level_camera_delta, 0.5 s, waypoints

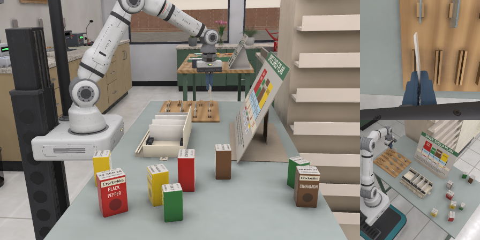R 126 326 1536, 1 100 0, -100 1 -3, 2. Base. Camera 418, -1 30 95, 100 2 0

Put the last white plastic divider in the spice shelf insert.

R421459360500432501498 B500500500
